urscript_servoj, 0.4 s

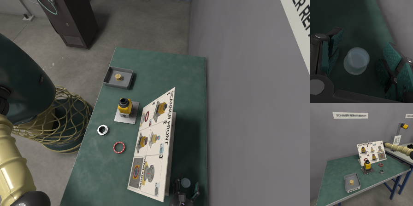R joints 93 59 82 46 148 67 -77, 949 -642 37, 51 65 -57, 79 -62 0, 66. Torso joints 430. Camera 792 -606 813, 7 44 -89, 99 -12 2
servoj([1.6293, 1.0246, 1.4326, 0.8111, 2.5791, 1.1771, -1.3424])
rq_move(105)
set_torso([0.430])

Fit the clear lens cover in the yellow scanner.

servoj([1.6332, 1.0277, 1.4307, 0.8221, 2.5756, 1.1715, -1.3362])
rq_move(196)
